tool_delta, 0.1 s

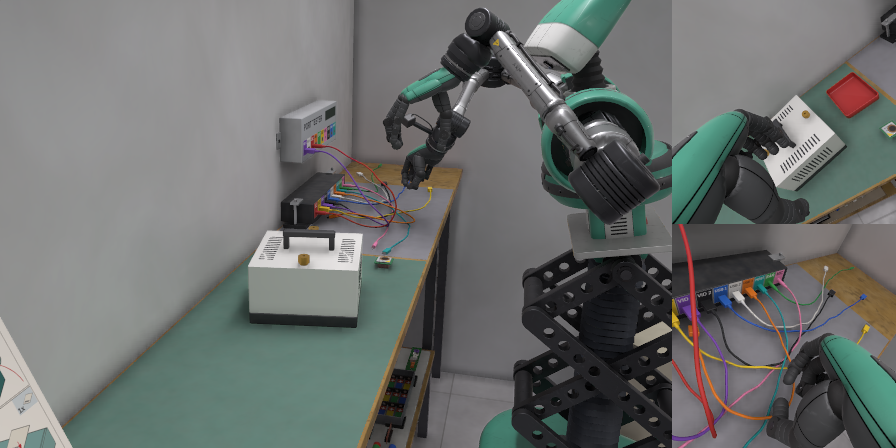R 185 445 1693, -28 95 -10, -22 3 97, 7, tips 18 31 107, 18 63 108, 6 43 74, -10 40 66, -22 39 60. L 151 231 1212, 0 100 0, 97 0 -26, 61, tips 15 -9 125, 21 -85 126, 4 -85 125, -12 -86 122, -27 -87 110. Base. Camera 538, 0 30 95, 100 -1 0

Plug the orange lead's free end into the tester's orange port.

R496484534502496487499t500500501i500500500m500500500r500500500l500500500 L500500500500500500501t500500500i500501500m500500500r500500500l500500500 B500500500
